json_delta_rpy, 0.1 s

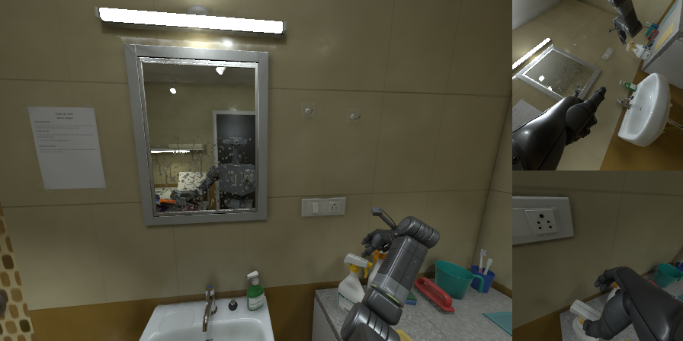R 138 -811 1134, 54 6 -84, 10 -100 0, 62, tips 14 8 124, 23 86 125, 6 85 125, -10 40 66, -21 39 60. L 427 158 1041, 49 -56 -67, 7 79 -61, 0, tips 69 -93 79, 22 -46 75, 5 -40 69, -11 -40 69, -29 -50 79. Base. Head -48 9. Camera 51 -71 1546, 66 -74 -16, -75 -67 0

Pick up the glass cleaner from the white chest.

{"right": {"position": {"x": -1.1, "y": 4.9, "z": -0.4}, "rotation": {"roll": -1.8, "pitch": -1.7, "yaw": -3.0}, "grip": 0.70, "thumb": {"thumb_x": 1.0, "thumb_y": -5.1, "thumb_z": 1.0}, "index": {"index_x": 1.0, "index_y": 3.6, "index_z": 0.0}, "middle": {"middle_x": 0.0, "middle_y": 4.9, "middle_z": 0.0}}}
